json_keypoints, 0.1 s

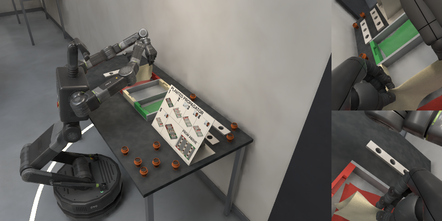R 482 234 196, 0 0 -100, -20 98 0, 0, tips 15 33 125, 24 45 124, 5 47 125, -10 43 56, -22 42 51. L 629 259 196, 0 0 -100, -19 98 0, 0, tips 17 -46 124, 24 -62 125, 6 -55 125, -10 -43 56, -22 -42 51. Base. Camera 23 -1590 1157, 30 75 -59, 93 -37 1
{"right": {"points": [481.3, 233.8, 316.2, 483.5, 224.3, 196.2, 479.6, 243.9, 196.2], "thumb": [14.8, 32.6, 124.9], "index": [23.6, 45.3, 124.0], "middle": [5.4, 46.6, 125.4], "ring": [-10.2, 43.3, 55.8], "little": [-21.9, 42.0, 51.0]}, "left": {"points": [629.3, 259.1, 316.4, 627.4, 269.2, 196.4, 631.3, 249.5, 196.4], "thumb": [17.4, -45.8, 124.4], "index": [23.8, -62.5, 125.1], "middle": [6.1, -54.8, 125.4], "ring": [-10.1, -43.2, 55.9], "little": [-21.9, -41.6, 50.9]}, "base": [0.0, 0.0, 0.000]}

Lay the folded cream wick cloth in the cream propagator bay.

{"right": {"points": [482.7, 235.1, 303.9, 484.9, 225.6, 183.9, 481.0, 245.2, 184.0], "thumb": [16.1, 47.3, 120.4], "index": [22.0, 41.3, 122.8], "middle": [5.2, 41.0, 122.4], "ring": [-10.3, 43.0, 55.7], "little": [-21.4, 41.9, 51.2]}, "left": {"points": [630.5, 259.3, 303.9, 628.5, 269.4, 184.0, 632.4, 249.8, 183.9], "thumb": [16.3, -56.3, 120.3], "index": [23.0, -58.3, 123.9], "middle": [5.4, -48.6, 122.6], "ring": [-10.2, -43.1, 55.6], "little": [-21.5, -41.6, 50.9]}, "base": [0.0, -0.2, 0.000]}
